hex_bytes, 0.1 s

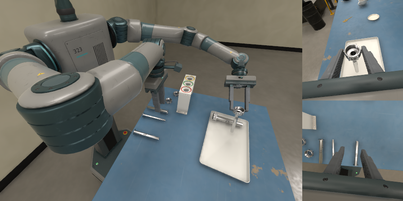R 22 440 445, 9 100 -4, -41 0 -91, 47. L 401 484 452, -21 51 -83, -94 13 31, 51. Base. Camera 690, -3 68 74, 100 4 0

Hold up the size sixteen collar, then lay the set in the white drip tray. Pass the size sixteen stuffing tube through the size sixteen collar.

7CA7E487D8017CB7FFA2F77D7888438657F27FEAD4800800800
